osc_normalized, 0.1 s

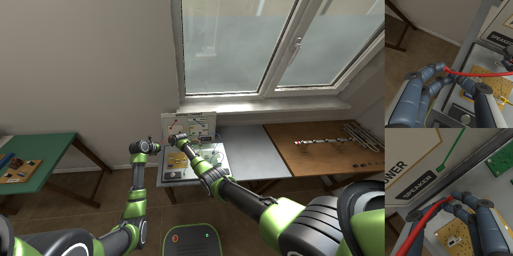R 696 65 819, 27 -14 -95, -53 -85 -3, 0, tips 0 -9 145, 12 12 146, -12 -5 141. L 593 217 906, 35 21 -91, 35 -93 -9, 0, tips 0 7 142, 12 -14 148, -12 4 141. Base. Camera 112 -5 1668, 67 -5 -74, -7 -100 0

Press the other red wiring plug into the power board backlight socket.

[-0.005, -0.002, -0.002, 0.000, 0.000, 0.000, 1.00, 0.000, 0.000, 0.000, 0.000, 0.000, 0.000, 0.000, 0.000, 0.000, 0.000, 0.000, 0.000, 0.000, 0.000, 0.000, 1.00, 0.000, 0.000, 0.000, 0.000, 0.000, 0.000, 0.000, 0.000, 0.000, 0.000, 0.000, 0.000]
